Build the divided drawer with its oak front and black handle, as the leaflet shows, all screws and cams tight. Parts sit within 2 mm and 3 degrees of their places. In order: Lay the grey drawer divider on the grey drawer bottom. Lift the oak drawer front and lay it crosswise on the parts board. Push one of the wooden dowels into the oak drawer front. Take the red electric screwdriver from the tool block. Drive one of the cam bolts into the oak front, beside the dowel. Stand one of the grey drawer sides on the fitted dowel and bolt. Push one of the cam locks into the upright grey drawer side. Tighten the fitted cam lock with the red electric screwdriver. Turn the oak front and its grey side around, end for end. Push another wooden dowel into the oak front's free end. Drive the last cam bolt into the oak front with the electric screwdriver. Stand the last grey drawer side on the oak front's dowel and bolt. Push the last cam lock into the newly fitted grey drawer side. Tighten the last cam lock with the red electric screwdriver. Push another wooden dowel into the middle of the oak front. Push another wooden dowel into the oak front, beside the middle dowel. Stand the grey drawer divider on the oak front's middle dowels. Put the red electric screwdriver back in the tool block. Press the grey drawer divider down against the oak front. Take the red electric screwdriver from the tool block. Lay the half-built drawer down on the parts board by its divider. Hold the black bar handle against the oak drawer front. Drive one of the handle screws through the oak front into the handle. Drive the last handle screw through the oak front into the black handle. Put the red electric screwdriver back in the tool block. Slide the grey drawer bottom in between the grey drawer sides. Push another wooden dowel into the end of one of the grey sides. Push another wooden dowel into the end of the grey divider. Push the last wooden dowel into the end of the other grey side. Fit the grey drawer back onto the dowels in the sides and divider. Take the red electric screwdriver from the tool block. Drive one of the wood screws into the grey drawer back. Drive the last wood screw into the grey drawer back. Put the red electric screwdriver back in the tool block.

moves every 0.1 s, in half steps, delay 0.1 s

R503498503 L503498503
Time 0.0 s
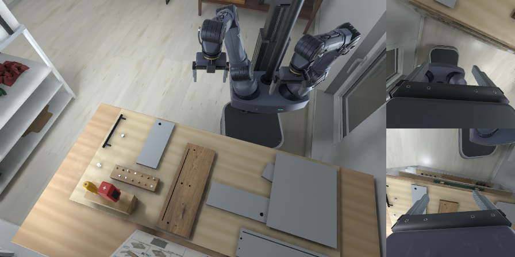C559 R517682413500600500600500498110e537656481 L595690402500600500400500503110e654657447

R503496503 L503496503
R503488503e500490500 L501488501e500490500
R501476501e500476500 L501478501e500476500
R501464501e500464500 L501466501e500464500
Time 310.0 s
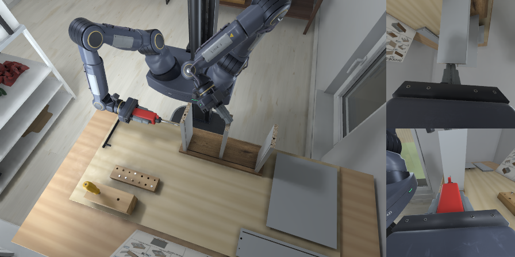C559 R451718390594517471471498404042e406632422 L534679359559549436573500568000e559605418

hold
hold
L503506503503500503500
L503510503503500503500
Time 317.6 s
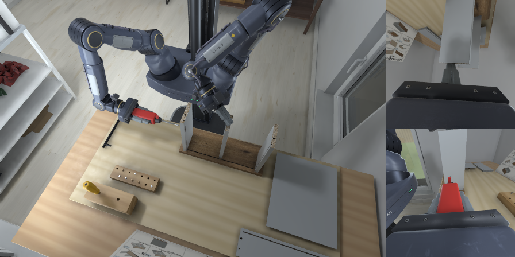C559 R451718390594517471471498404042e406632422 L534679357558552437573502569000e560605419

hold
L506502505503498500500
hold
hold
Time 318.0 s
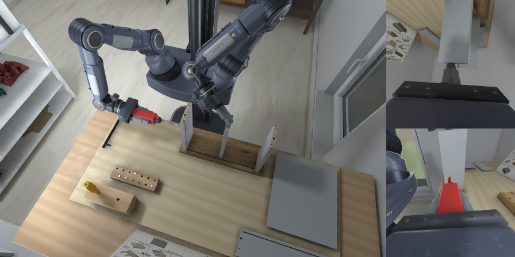C559 R451718390594517471471498404042e406632422 L534679358558552438572502569000e560604419

L506502500
L506502500500500500500
L507502498
L508502500499500499500
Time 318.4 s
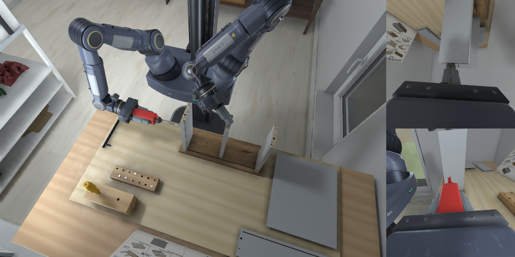C559 R451718390594517471471498404042e406632422 L534679358558552437573502569000e560605419

hold
hold
hold
L504502501
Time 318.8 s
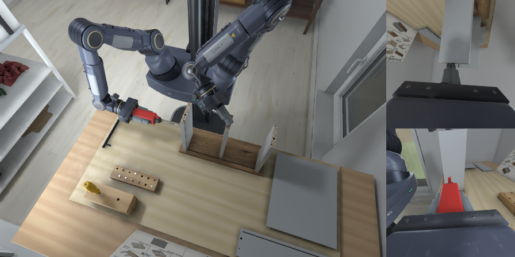C559 R451718390594517471471498404042e406632422 L534679357558551437573502569000e560605419

hold
L503502503500500503500
hold
L503502503
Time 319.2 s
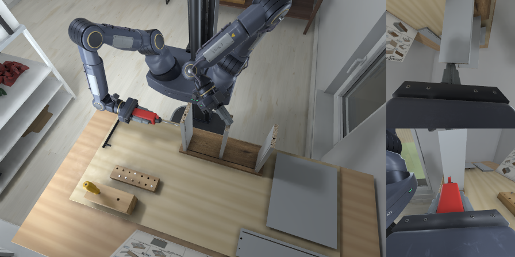C559 R451718390594517471471498404042e406632422 L534679358557552437573503568000e560604419

hold
hold
hold
hold
hold
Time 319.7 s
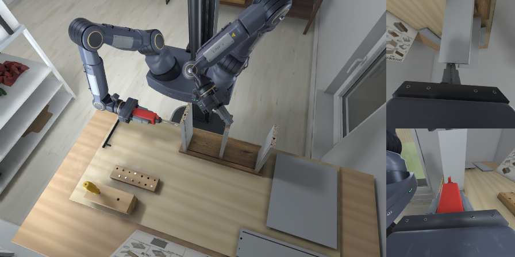C559 R451718390594517471471498404042e406632422 L534679358557552437573503569000e560604419

L504502501
hold
L506502502501498499500
hold
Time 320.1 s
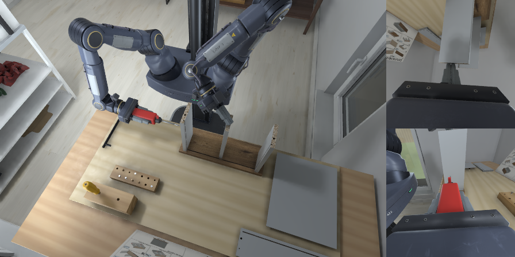C559 R451718390594517471471498404042e406632422 L534679358557552437573503569000e560604419

hold
hold
R497484503 L503492500497500500500
R493466505 L501480501496500499500
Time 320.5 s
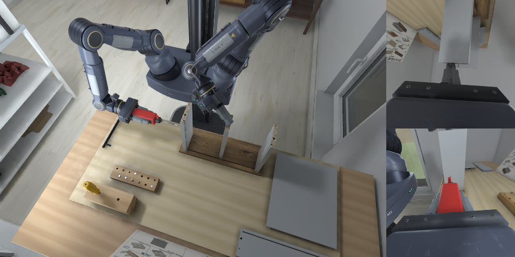C559 R451718390594517471471498404042e406632422 L534679358558552437572502569000e560605419

R483438507 L500468503493500499500
R475414510 L497462503
R468400512 L497458503
R467392513 L500454503
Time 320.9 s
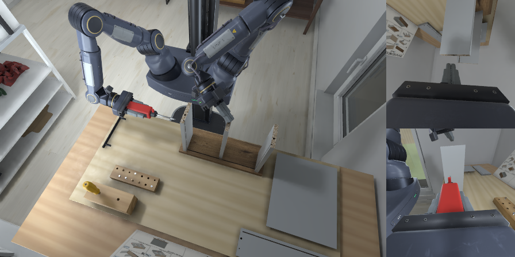C559 R447704391594518471471498404042e408623431 L534673357558549436572504569000e561604421

R468392512 L501454501
R468392512 L501458501499500499500
R467392510 L501474501
R467392510
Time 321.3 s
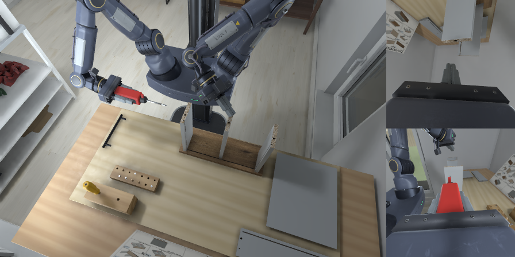C559 R440682393594518471471498404042e411611448 L534664358559549435572504569000e564603425

R469398510
R472406510
R479428508
R489454506
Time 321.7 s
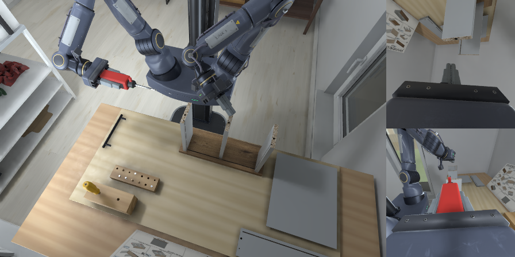C559 R433662395594518471471498404042e415606463 L534664357559549435572504569000e564603426

R496476504
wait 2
R501498501
B500500501
B500502510
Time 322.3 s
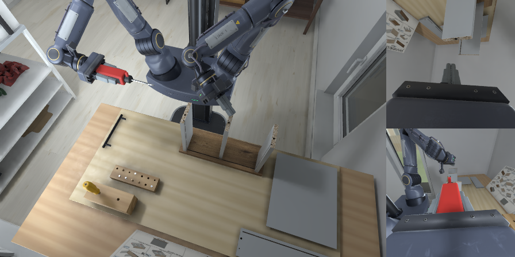C559 R432658396594517471471498404042e415605466 L534664357559549435572504569000e564603426

B499506525
B498510543
B497513557
B497514565
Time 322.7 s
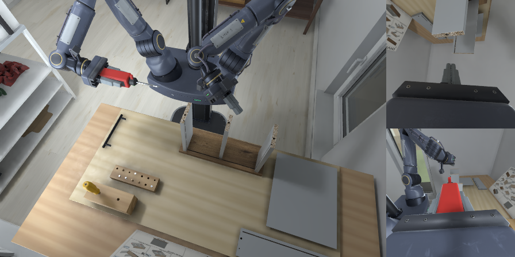C559 R439658391596517477477498403042e418605460 L543664360563549439568504574000e569603430

B496515567
B496514565
B497512555
B498509541
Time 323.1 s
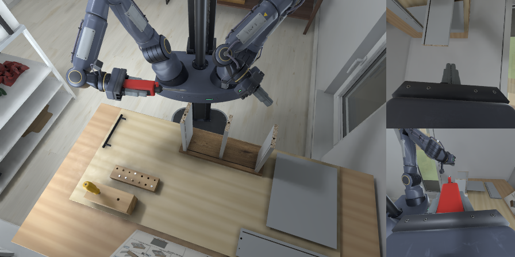C559 R463658381598517496496498400042e429605445 L571664370573549452553504585000e583603444

L496498502 B499506525
B500503512
B501504517
B501507533
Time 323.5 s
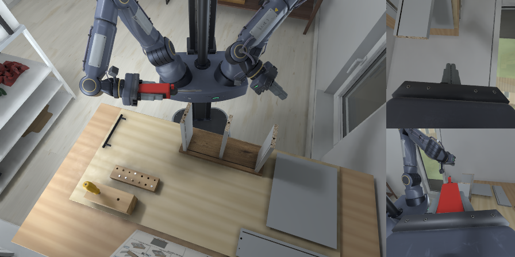C559 R474658378598517504505498400042e434605439 L582664376577549459545504589000e588603450

B501511550
B501514562
B502515567
B502516568
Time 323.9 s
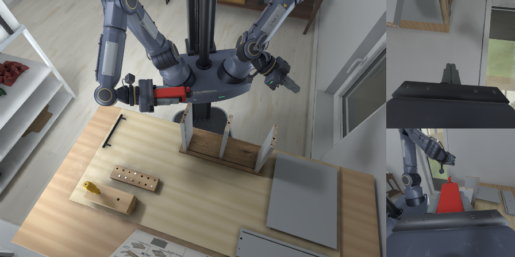C559 R490658374597517517517498402042e444605429 L598664385582549469534504594000e594603460

B501514561
B501511550
B501507533
B501503515
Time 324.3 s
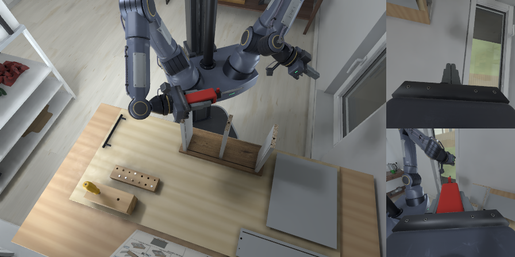C559 R515658372593517534534498406042e459605418 L619664402586549484517504599000e602603475

hold
hold
hold
hold
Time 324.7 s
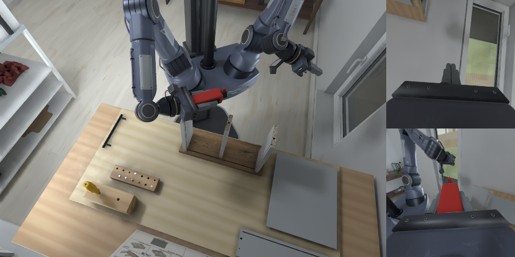C559 R518658371592517536537498407042e461605416 L621664405586549486514504599000e602603477

hold
R490500496497498503500
R479506487492496506500
R462512474485492514500
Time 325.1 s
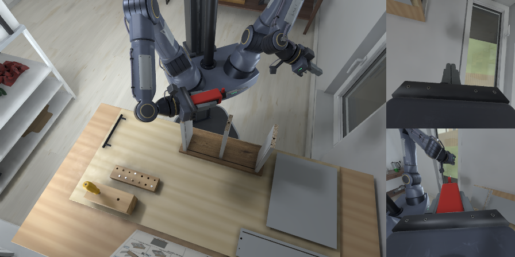C559 R516658371591519536538497407042e461605416 L621664405586549486514504599000e602603477

R448516462478488518500
R436520454476486521500
R433522451476484521500
R432522450474484523500
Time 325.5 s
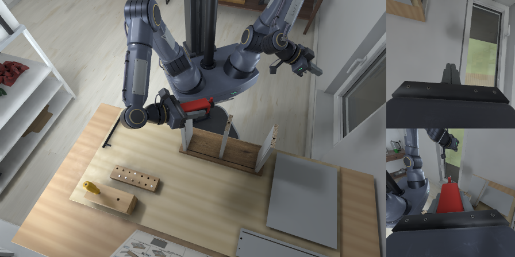C559 R505662362584537540546489412042e462607411 L621664404586549486514504599000e602603477

R433522451474484523500
R432522450473486524500
R432520450474486523500
R429520447473484524500
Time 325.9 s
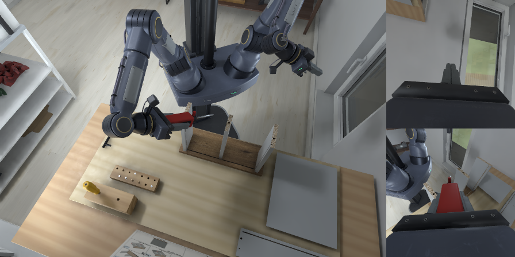C559 R490667352571558540558483420042e464611403 L621664404586549486514504599000e602603477

R429520447473484524500
R430520446472484523500
R432520447473484521500
R432520447474486523500
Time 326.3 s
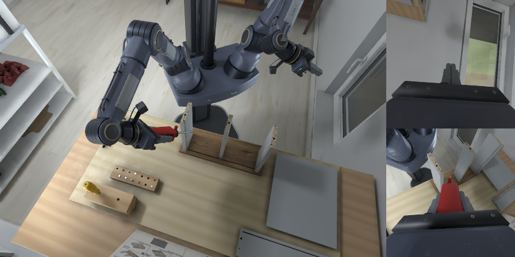C559 R475672341555575535570480431042e464615396 L621664404586549486514504599000e602603477

R430520446473486524500
R430518446473484524500
R429518445473484524500
R429518445473484524500
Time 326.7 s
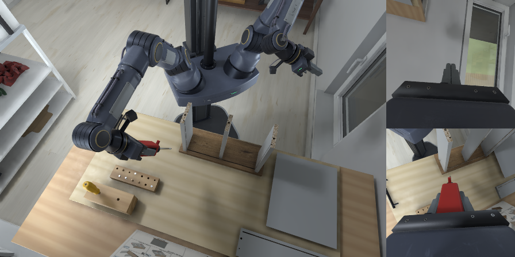C559 R461676329538589525580482443042e464620390 L621664404586549486514504599000e602603477

R430518443472484523500
R432516444472484523500
R430514443473486524500
R427514443472484526500
